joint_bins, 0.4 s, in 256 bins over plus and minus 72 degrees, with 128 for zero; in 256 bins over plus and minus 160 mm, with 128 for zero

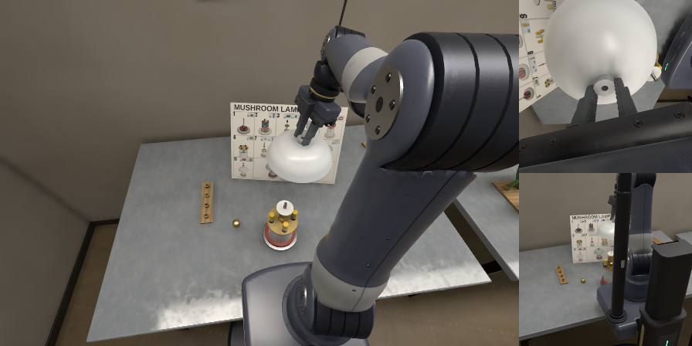R joints 11 18 84 12 86 -123, 440 -25 329, -8 23 -97, -94 -34 0, 27. Torso joints 512. Base. Head -7 53. Camera 15 144 750, 60 -7 -80, -12 -99 0

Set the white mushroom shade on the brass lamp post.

120 104 155 129 124 135 0 128 128 128 128 128 128
